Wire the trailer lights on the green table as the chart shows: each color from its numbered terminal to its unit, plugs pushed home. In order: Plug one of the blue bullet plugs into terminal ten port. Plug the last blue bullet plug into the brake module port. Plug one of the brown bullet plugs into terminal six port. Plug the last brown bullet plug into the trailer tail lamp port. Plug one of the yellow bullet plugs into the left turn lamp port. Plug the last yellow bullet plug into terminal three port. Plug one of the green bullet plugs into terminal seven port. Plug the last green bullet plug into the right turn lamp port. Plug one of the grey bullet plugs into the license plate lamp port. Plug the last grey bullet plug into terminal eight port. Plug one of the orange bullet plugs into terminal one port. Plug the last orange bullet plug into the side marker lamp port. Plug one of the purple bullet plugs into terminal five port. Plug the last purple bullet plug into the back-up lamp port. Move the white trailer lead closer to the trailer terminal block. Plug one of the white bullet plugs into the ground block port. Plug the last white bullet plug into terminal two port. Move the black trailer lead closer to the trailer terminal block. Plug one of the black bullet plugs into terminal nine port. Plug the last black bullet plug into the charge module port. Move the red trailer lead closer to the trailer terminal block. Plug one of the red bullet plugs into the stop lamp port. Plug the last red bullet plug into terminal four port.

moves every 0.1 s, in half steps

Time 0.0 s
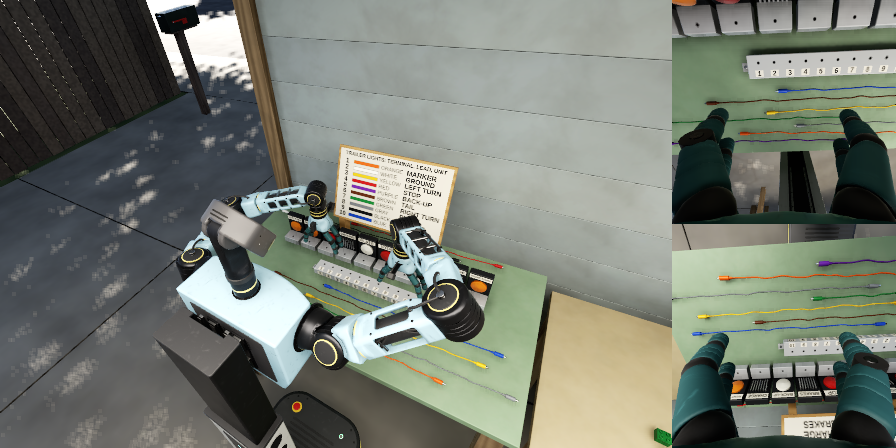C541 R531719424500600500415500553112t519434631i519566631m481566631r481434631e542649349 L468728482500600500585500447112t519566631i519434631m481434631r481566631e393690487

R498498499 L498498499
R498494499 L498494499
R498480499e500482503 L498482499e501482498
R497462497e500464503 L497464497e500464500
R497444497e500446503 L497444497e500448500
R497432497e499440502 L497432497e503440500
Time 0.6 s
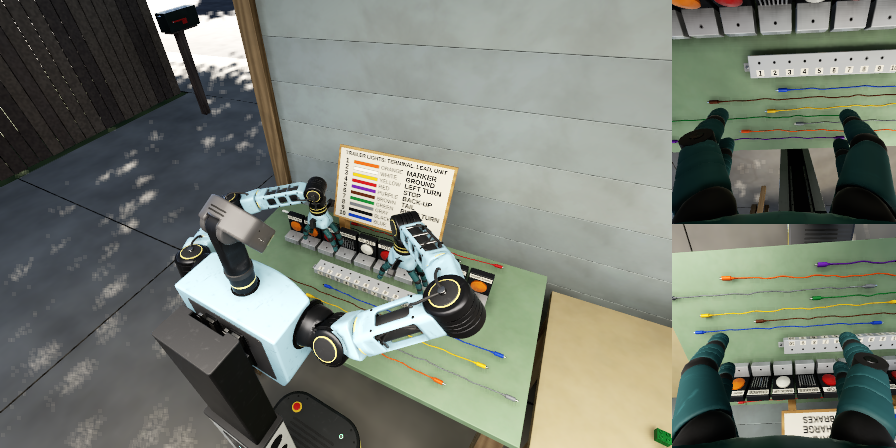C541 R531714424500600500415500553112t519434631i519566631m481566631r481434631e542645349 L468723482500600500585500447112t519566631i519434631m481434631r481566631e394685487

R497434497e497440503 L496432499e503440500
R497440500e499444504 L497440500e503442500
R497444500e499446504 L497444500e503446500
R497448500e501448506 L498450499e501450498
R498460499e503450505 L498460499e500454500
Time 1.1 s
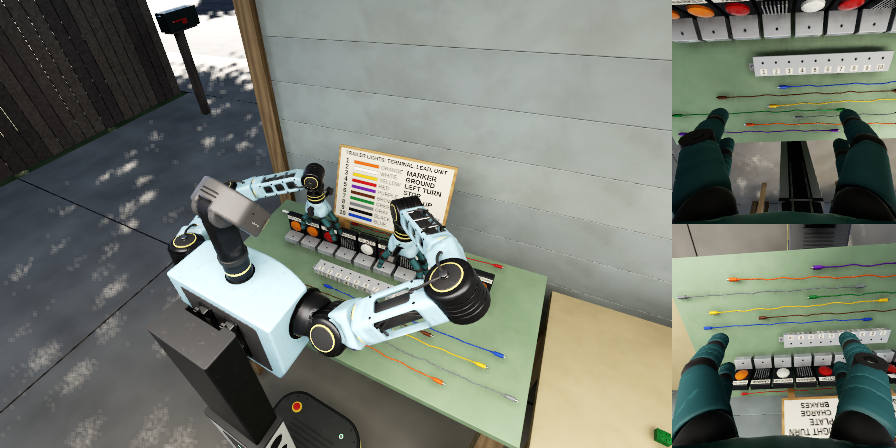C541 R531702424500600500415500553112t519434631i519566631m481566631r481434631e541633349 L468711482500600500585500447112t519566631i519434631m481434631r481566631e394673487

hold
hold
hold
hold
hold
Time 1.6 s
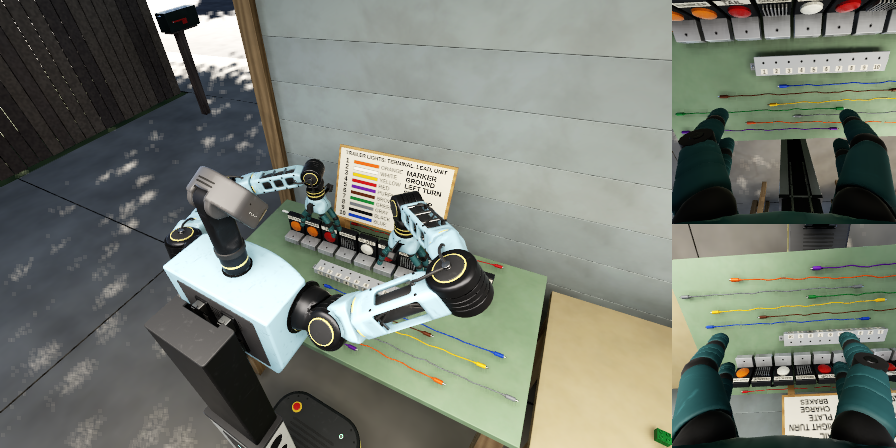C541 R531699424500600500415500553112t519434631i519566631m481566631r481434631e542629349 L468708482499600500585500447112t519566631i519434631m481434631r481566631e394670487

hold
hold
B500496500
B501487501
R500498497 B503475503
B505464505
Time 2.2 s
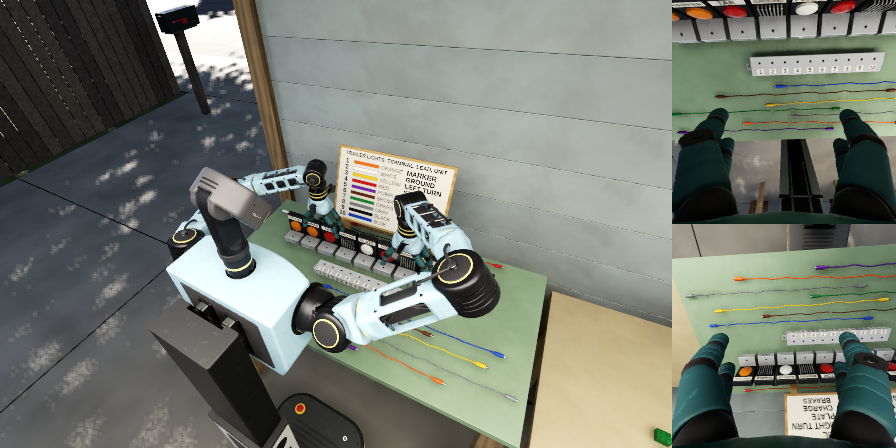C541 R535699422500600500415501553112t519434631i519566631m481566631r481434631e546629348 L472708480500600500585500447112t519566631i519434631m481434631r481566631e397670484

B506454505
L508498494 B506446506
B507442506
B507440507
B507441507
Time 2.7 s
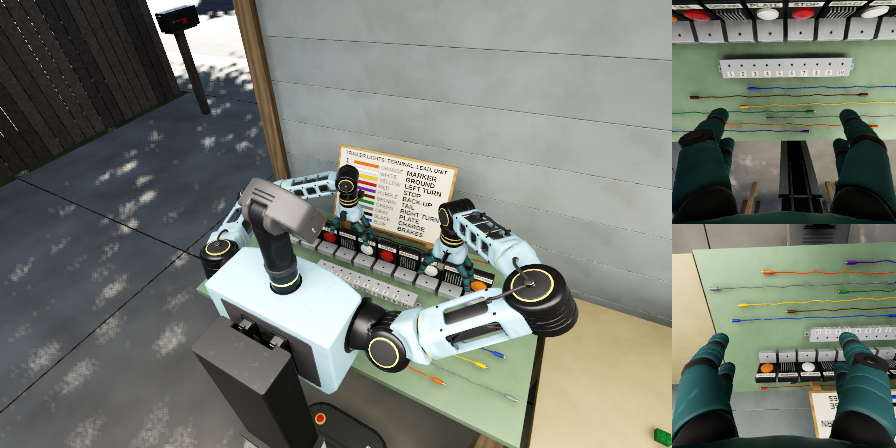C541 R562699412500600500414500551112t519434631i519566631m481566631r481434631e571629339 L497708468500600500586500449112t519566631i519434631m481434631r481566631e420670472

B507443507
B507449506
B505458504
B503469503
B502480502
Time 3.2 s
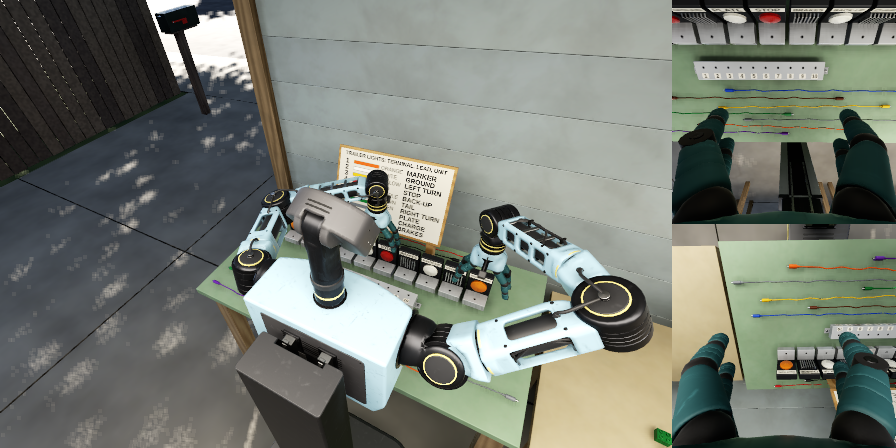C541 R582699405499600500413499549112t519434631i519566631m481566631r481434631e594629331 L516708460499600500587501450112t519566631i519434631m481434631r481566631e439670462

hold
hold
hold
hold
hold
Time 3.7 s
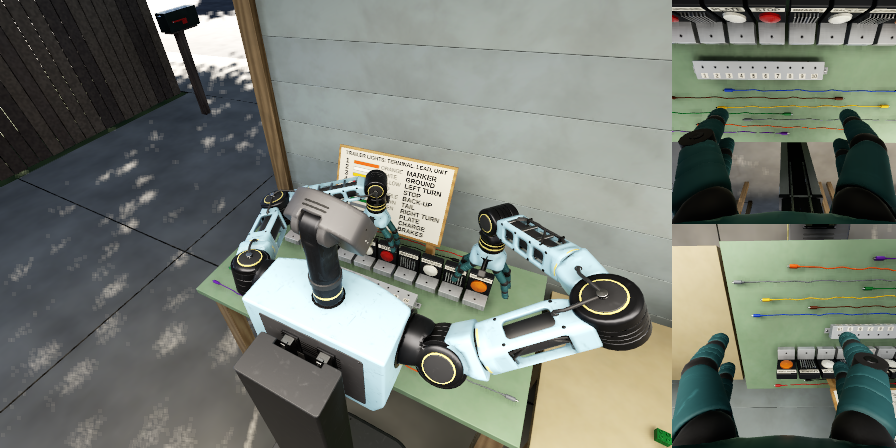C541 R581699405500600500413500549112t519434631i519566631m481566631r481434631e596629331 L515708461500600500587500451112t519566631i519434631m481434631r481566631e441670461

hold
hold
hold
hold
hold
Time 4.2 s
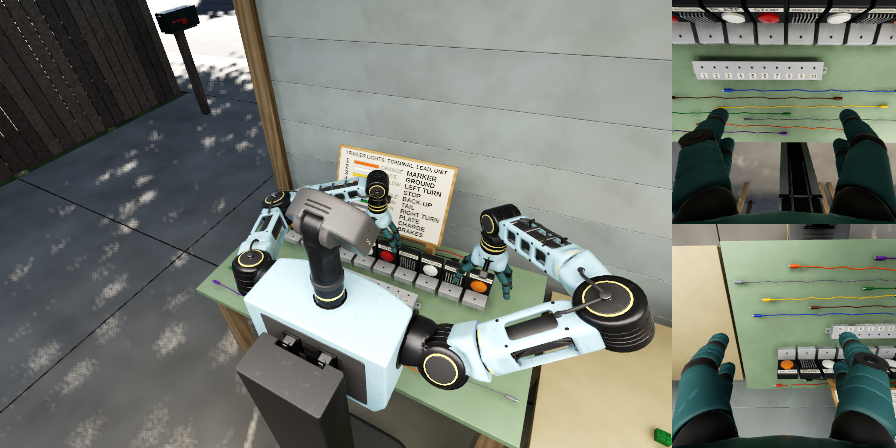C541 R582699405500600500413500549112t519434631i519566631m481566631r481434631e596629331 L516708460500600500587500451112t519566631i519434631m481434631r481566631e441670461

R503500500503502500500
R517504504508508496500
R538508510516516493500
R557512518527526489500e506514471
R576514523537534486500e507522459
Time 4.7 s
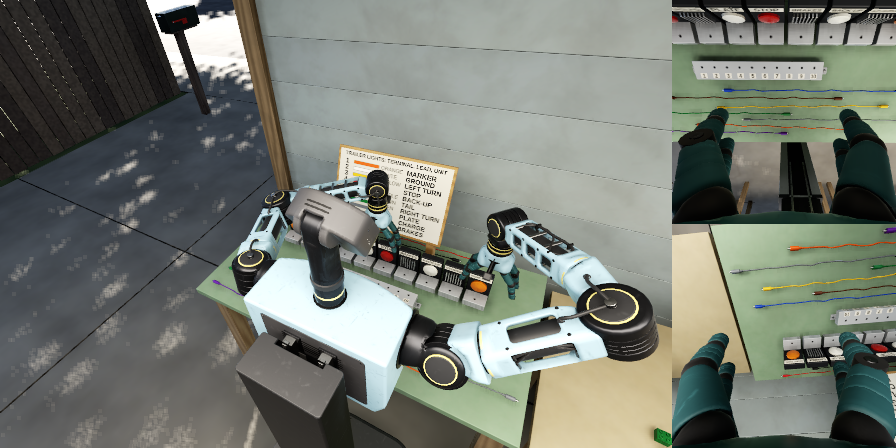C541 R588701407504599509418498557112t519434631i519566631m481566631r481434631e596631328 L516708460500600500587500451112t519566631i519434631m481434631r481566631e441670461

R593516529547540487500e508530449
R603518532557542487500e510544441
R606520535566544489500e510558434
R597520540576542492500e510570431
R572520548584534498500e510586436
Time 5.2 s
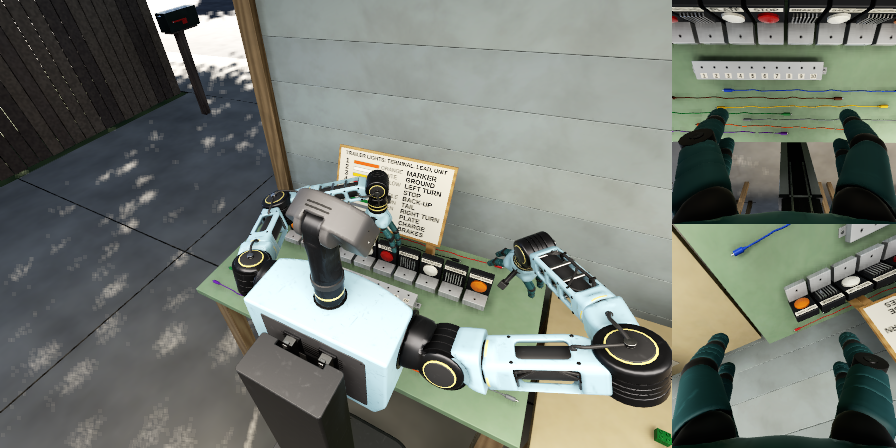C541 R610704415519586547437474573112t519434631i519566631m481566631r481434631e598640316 L516708460500600500587500451112t519566631i519434631m481434631r481566631e441670461

R537516559590522506500e510604444
R494506570592506513500e508614455
R457484581595488513500e507618469
R428452586594466504500e506606489
R402426583590446488500e506594505
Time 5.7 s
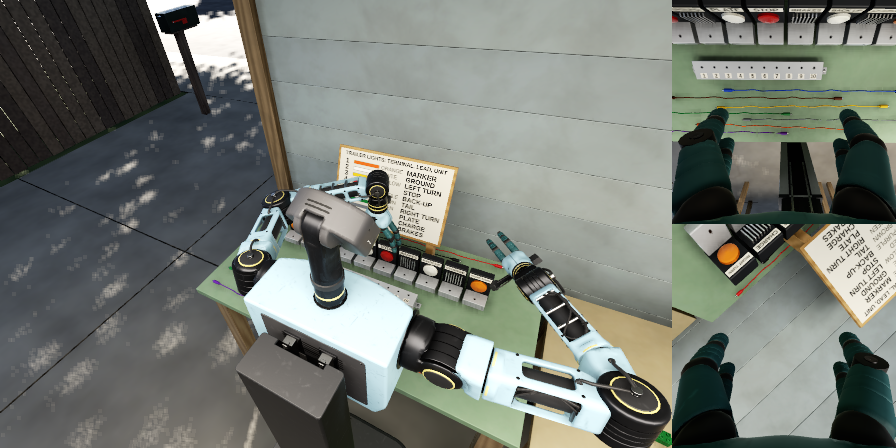C541 R607701432512542590439431540112t519434631i519566631m481566631r481434631e600661307 L516708460500600500587500451112t519566631i519434631m481434631r481566631e441669461

R373420567581428476500
R337432548571412467500
R302464522554396462500
R276504493535384454500
R273554460514374445500
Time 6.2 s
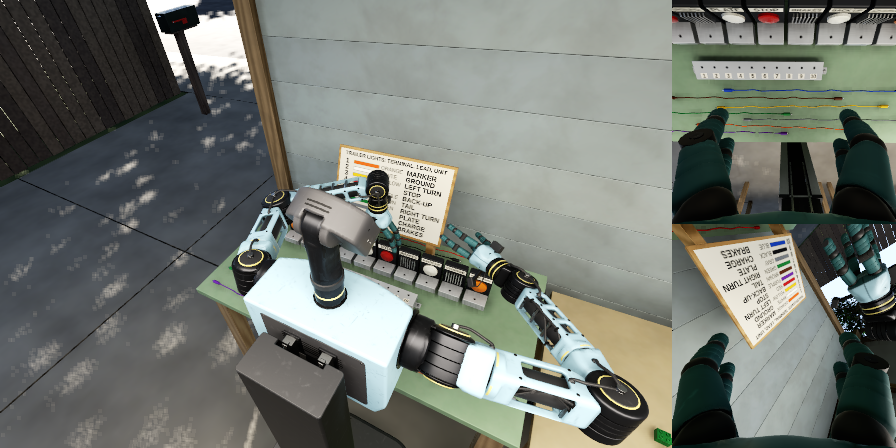C541 R571691439455506589423446465112t519434631i519566631m481566631r481434631e602674313 L516708460499600500587500451112t519566631i519434631m481434631r481566631e441669461

R292602429493374432500
R336644403475378420500e515510587
R397672388460388406500e514494591
R469682382451400396500e513476588
R542674388444416385500e510464586
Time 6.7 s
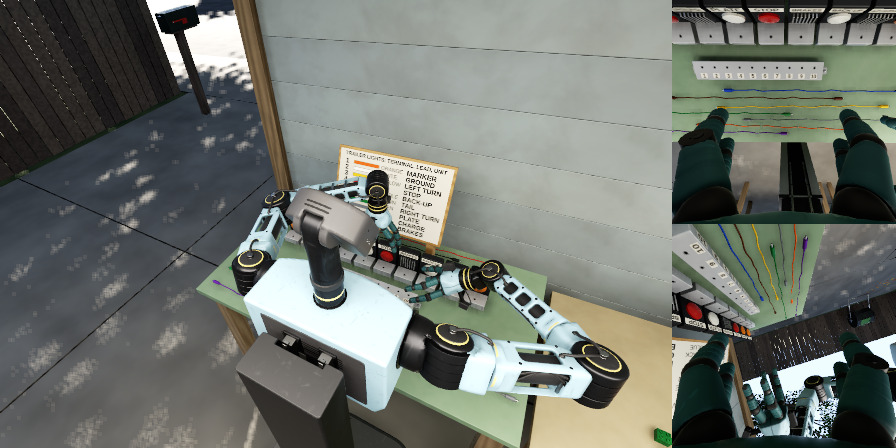C541 R545723418423557527450471418112t519434631i519566631m481566631r481434631e605676329 L516708460500600500587500451112t519566631i519434631m481434631r481566631e441670461

R606648401443432376500e507454580
R655612417445450371500e503444575
R687568435453464371500e500442567
R698526452460476375500e496444556
R694488467467486383500e495446547
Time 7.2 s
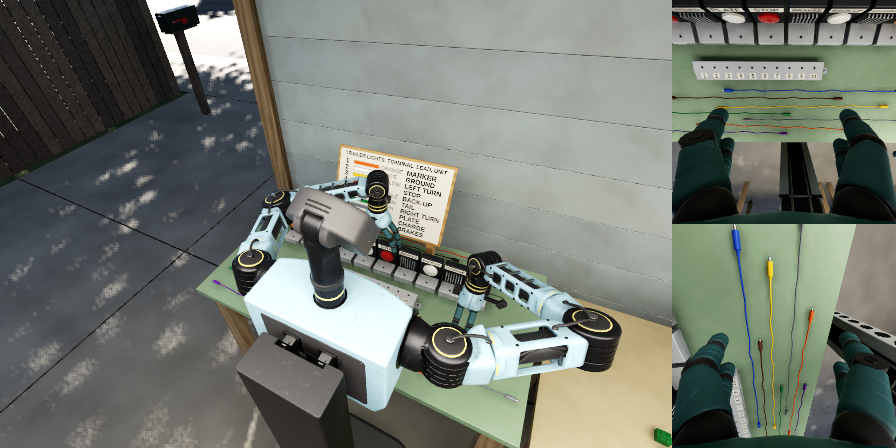C541 R579742402492598483456481412112t519434631i519566631m481566631r481434631e606666341 L516708460500600500587500451112t519566631i519434631m481434631r481566631e441670461

R675462478475492395500e492446545
R651446486482498408500e492452535
R621442490487500425500e493464528
R588448494491500441500e493472525
R555464496493500461500
